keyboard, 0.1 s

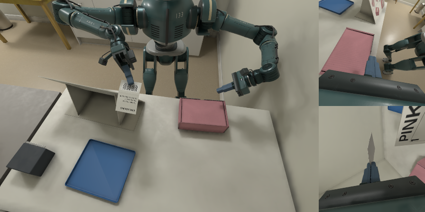R -107 399 367, 33 30 -90, 8 94 34, 0. L 291 584 475, -77 64 7, 9 0 100, 0. Base. Camera 738, -1 83 55, 100 1 0

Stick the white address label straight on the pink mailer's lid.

R> d26 f6 w7 L> d3 f2 s13
